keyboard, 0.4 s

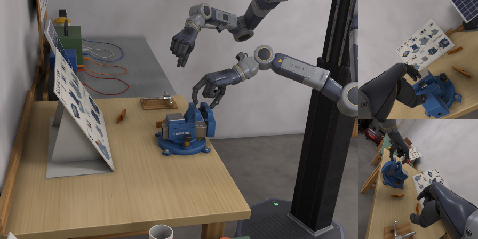R 29 501 1585, -24 94 -24, -28 -30 -91, 26, tips 15 18 124, 15 75 126, 6 44 74, -10 40 66, -22 39 60. L 106 545 1317, -36 93 -8, 90 37 21, 46, tips 15 -18 125, 23 -79 125, 6 -78 125, -10 -41 66, -22 -39 59. Base. Camera 692, 2 42 91, 100 -4 0

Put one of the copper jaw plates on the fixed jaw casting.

L> d11 r29 w3 i1 l2 z2 thumb 0 6 0
